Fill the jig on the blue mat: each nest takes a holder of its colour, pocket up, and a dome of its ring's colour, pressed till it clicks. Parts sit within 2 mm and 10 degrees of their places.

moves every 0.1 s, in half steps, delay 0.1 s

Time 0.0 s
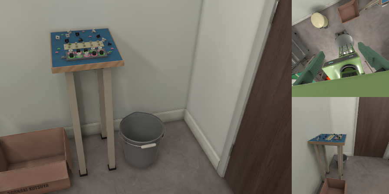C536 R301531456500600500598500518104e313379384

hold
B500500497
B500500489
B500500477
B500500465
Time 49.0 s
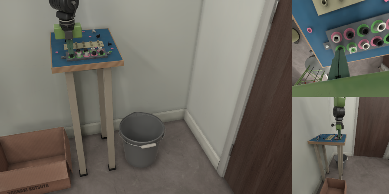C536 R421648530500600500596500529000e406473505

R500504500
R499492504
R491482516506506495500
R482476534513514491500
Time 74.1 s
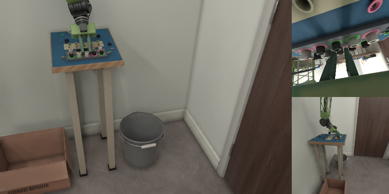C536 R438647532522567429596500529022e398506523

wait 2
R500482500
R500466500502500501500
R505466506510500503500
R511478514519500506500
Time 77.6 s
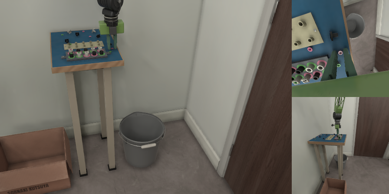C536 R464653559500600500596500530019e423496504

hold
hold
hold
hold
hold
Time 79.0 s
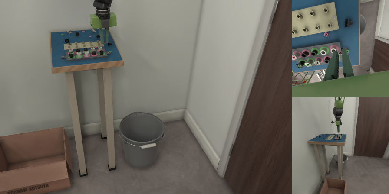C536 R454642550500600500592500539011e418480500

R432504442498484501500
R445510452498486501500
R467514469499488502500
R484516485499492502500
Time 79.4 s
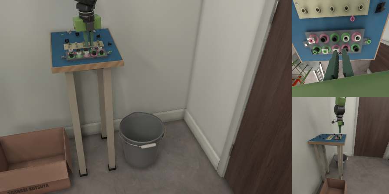C536 R439642537500600500587500549011e413472499

R495514494
R498508499498498499500
R500502500
R500502500500500500500
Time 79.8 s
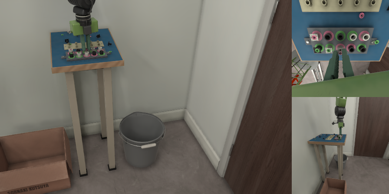C536 R437644535500600500585500553011e413474500

hold
hold
hold
R500506500
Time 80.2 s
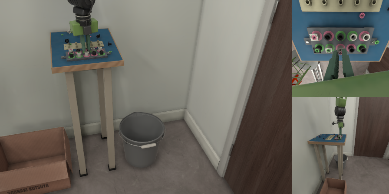C536 R437645535500600500585500553011e413474500

R500510500
R500512500
R500510500
R500508500
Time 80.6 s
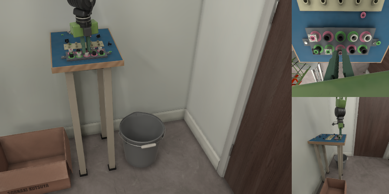C536 R437647535500600500585500553011e414475501

hold
R500504500
R500504500500500500506
hold
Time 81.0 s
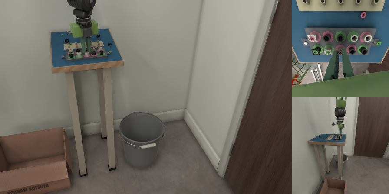C536 R437647535500600500585500553011e414476501

hold
hold
hold
R500496500
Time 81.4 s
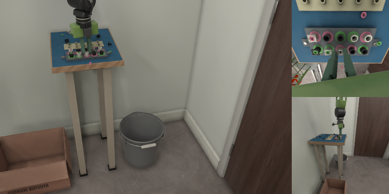C536 R437647535500600500585500553017e414476501

R500488500
R500486500
R500490500500500500482
hold
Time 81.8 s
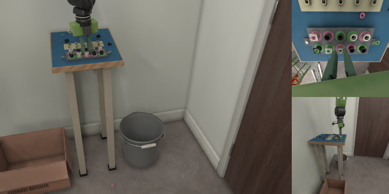C536 R437645535500600500585500553017e413474500

R500502500
R500506500
R500508500
R500506500
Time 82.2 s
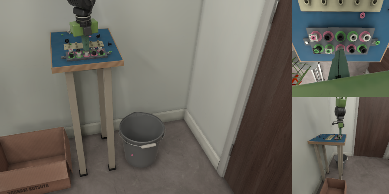C536 R437646535500600500585500553000e413474500

R500506500
R500506500
R500506500
R500504500
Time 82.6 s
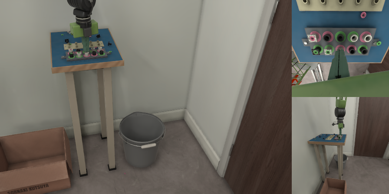C536 R437647535500600500585500553000e414476501

R500504500
hold
hold
hold
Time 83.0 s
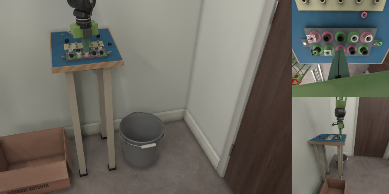C536 R437647535500600500585500553000e414476501

R500502500
R500506500
R500512500
R500518500
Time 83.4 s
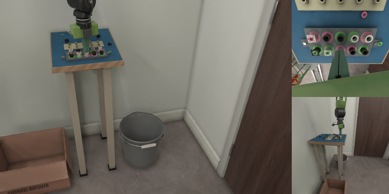C536 R437648535500600500585500553000e414476501

hold
hold
R500522500
R500526500
hold
R500528500
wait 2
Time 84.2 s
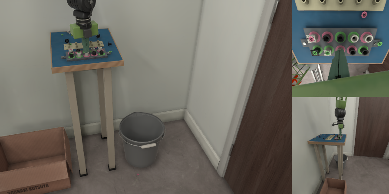C536 R437648535500600500585500553000e414477501

R500532500
R500536500
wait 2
R500528500
R500516500
R500500500
R500482500
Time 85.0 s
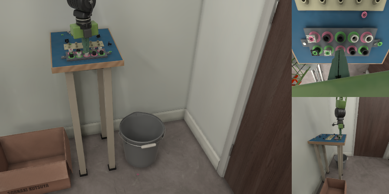C536 R437648535500600500585500553000e414477501

R500466500
R500460500500500500528
R500466500
R500476500
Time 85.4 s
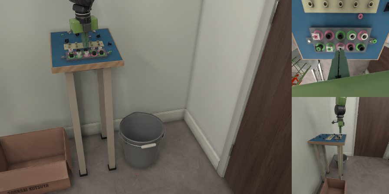C536 R437641535500600500585500553004e412472499

R500488500
R500496500
hold
hold
hold
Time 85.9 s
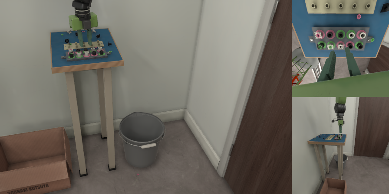C536 R437638535500600500585500553028e412469498

R501496504500496500492
R499492510500492500500
R496488528500484500500
R494488548500478500500
